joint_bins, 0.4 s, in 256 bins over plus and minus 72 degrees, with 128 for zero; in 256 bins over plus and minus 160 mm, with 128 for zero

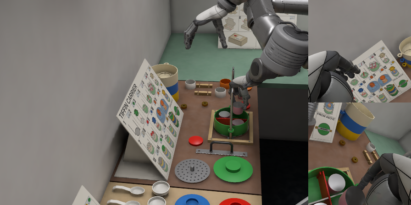R joints 94 27 -100 121 72 -102 160, 532 -27 100, -2 -6 -100, 67 -74 3, 25, tips 14 21 134, 17 77 135, 7 47 72, -11 44 64. L joints 100 51 -69 112 74 -89 83, 650 63 396, 0 0 -100, -100 0 0, 104, tips 9 10 133, 25 -112 135, 6 -113 135, -11 -113 131. Torso joints 698. Base. Camera 539 1319 950, 21 -82 -53, -98 -20 -7

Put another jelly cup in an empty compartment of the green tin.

128 128 128 128 127 128 128 26 128 128 128 128 128 128 128 128 128 128 128 128 128 128 128 128 128 128 128 255 128 128 128 128 128 128 128 128 128 128 128 128 128 128 128 128
